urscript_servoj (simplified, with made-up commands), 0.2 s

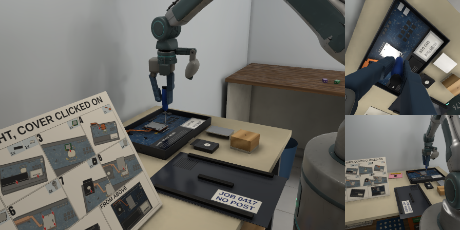R joints 8 42 83 0 55 -118, 657 -91 125, 0 0 -100, -94 -34 0, 20. Torso joints 161. Base. Camera 65 802 471, 51 -79 -35, -84 -54 -1
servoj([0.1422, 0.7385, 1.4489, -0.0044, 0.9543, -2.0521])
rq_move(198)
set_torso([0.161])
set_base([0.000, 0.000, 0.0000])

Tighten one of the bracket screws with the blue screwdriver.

servoj([0.1382, 0.7481, 1.4469, -0.0026, 0.9487, -1.8313])
rq_move(255)
